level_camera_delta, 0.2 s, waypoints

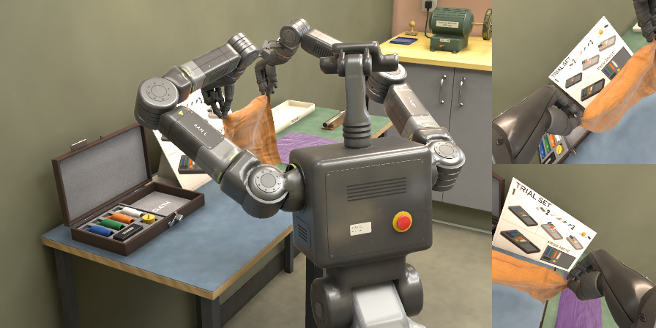R 51 582 2025, 1 100 0, -69 0 72, 0, tips 15 41 123, 22 52 126, 4 47 125, -12 47 122, -28 49 109. L -81 582 1826, 0 100 0, 69 0 -72, 0, tips 15 -39 124, 25 -49 125, 5 -44 123, -10 -43 56, -22 -42 51. Base. Camera 862, -1 37 93, 100 2 0

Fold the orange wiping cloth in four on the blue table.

R494500502500497500500t506536478i497476488m501489494r500500500l500500500 L502499498500497500500t506460476i491521489m499514489r500500500l501500500 B500500500
